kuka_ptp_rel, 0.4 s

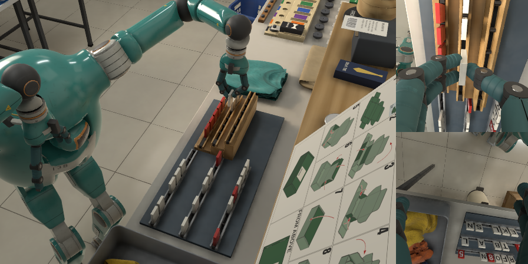R joints 137 67 -60 125 131 -100 -29, 304 -109 250, -1 1 -100, -59 81 1, 126, tips 0 -75 146, 12 74 147, -12 74 147. L joints 144 119 -103 110 -74 102 42, 371 475 157, -3 -1 -100, 93 37 -3, 3, tips 0 11 145, 12 -8 147, -12 -9 146. Torso joints 389. Camera 992 -318 963, -50 51 -70, 72 70 0

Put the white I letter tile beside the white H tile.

R: PTP_REL {A1 0.10, A2 -0.03, A3 0.02, A4 0.02, A5 0.07, A6 0.00, A7 0.09}
L: PTP_REL {A1 0.26, A2 0.34, A3 -0.10, A4 -0.05, A5 -0.15, A6 0.24, A7 -0.31}
L: GRIP(0.0)
